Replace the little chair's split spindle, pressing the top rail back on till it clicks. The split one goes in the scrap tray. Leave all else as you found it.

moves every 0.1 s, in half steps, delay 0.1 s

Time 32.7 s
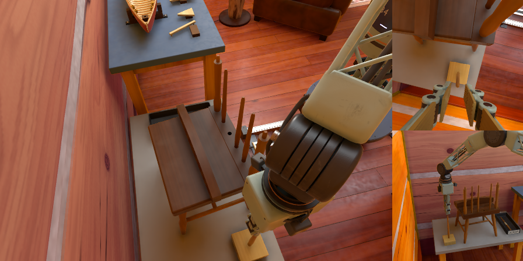C555 R531654288499600499595501532030e598508364

R497536501
R497546501
R500554500
R502550501
R500536500
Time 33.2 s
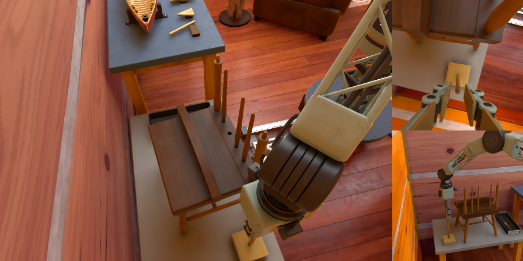C555 R531666289499600500595501532030e596517363

R500526500
R498512499
hold
R500500500
R502500501500500500470
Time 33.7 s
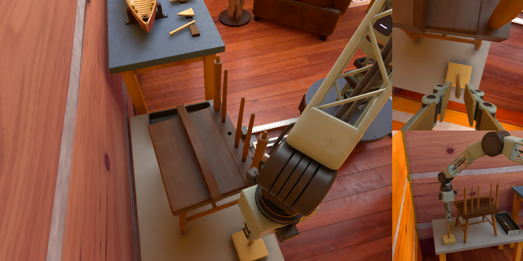C555 R530669288499600500595501532030e596519363

hold
hold
hold
hold
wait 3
R500486500
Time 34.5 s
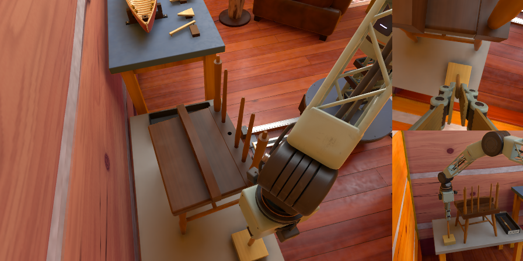C555 R531669289499600500595501532008e596519363

R500468500
R500436500
R499414502
R496396505
R494390508
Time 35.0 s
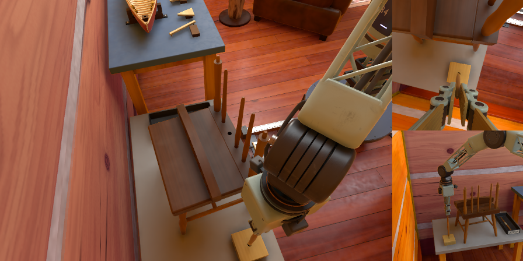C555 R530652289498600499595502532008e598505365

R491388511
R490388513
R490388513
R491390516
R486392527
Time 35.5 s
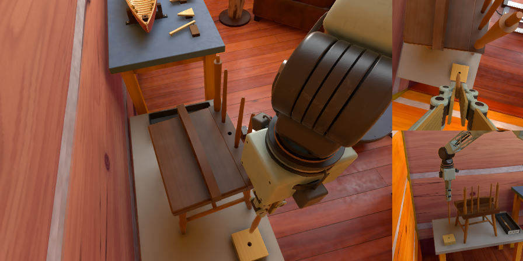C555 R528622293498600499595502532008e601486372

R482398540
R474410559
R470424574
R466442588
R464462598503500497500
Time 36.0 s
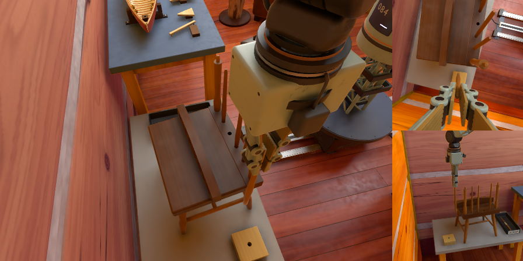C555 R521599309498600499595502532008e601468386

R464480604
R463492606
R465498607
R465500607
R468500608
